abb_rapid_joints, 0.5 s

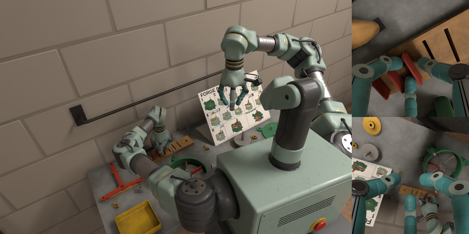R joints 116 23 -74 106 -109 134 131, 376 -66 390, 0 0 -100, 0 100 0, 31, tips 0 -24 147, 20 12 147, -20 12 147. L joints 76 27 -84 70 -137 101 -66, 614 192 37, 7 2 -100, 21 -98 -1, 26, tips 0 21 147, 18 -11 147, -18 -10 146. Torso joints 274. Base. Camera -255 320 876, 78 -20 -59, -32 -94 -10
T_ROB_R: MoveAbsJ [115.7,22.6,-74.5,106.2,-109.1,134.5,131.3], vmax, fine, tool0;
T_ROB_R: g_MoveTo 31.4;
T_ROB_R: Set_thumb [0.0,-24.1,146.6];
T_ROB_R: Set_index [20.3,11.7,146.7];
T_ROB_R: Set_middle [-20.3,11.7,146.7];
T_ROB_L: MoveAbsJ [76.2,26.7,-83.6,70.0,-136.5,100.8,-65.8], vmax, fine, tool0;
T_ROB_L: g_MoveTo 25.9;
T_ROB_L: Set_thumb [0.0,20.7,146.9];
T_ROB_L: Set_index [18.2,-10.8,146.8];
T_ROB_L: Set_middle [-18.2,-10.3,146.5];
Set_torso [274.1];
Set_base [0.0,0.0,0.0];

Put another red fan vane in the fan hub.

T_ROB_R: g_MoveTo 32.1;
T_ROB_R: Set_thumb [0.0,-24.0,146.3];
T_ROB_R: Set_index [20.9,12.0,146.8];
T_ROB_R: Set_middle [-20.9,12.0,146.8];
T_ROB_L: MoveAbsJ [76.2,26.7,-83.6,70.0,-136.6,100.7,-65.7], vmax, fine, tool0;
T_ROB_L: g_MoveTo 12.4;
T_ROB_L: Set_thumb [0.0,12.3,147.0];
T_ROB_L: Set_index [11.6,-6.7,147.0];
T_ROB_L: Set_middle [-12.7,-7.5,146.6];
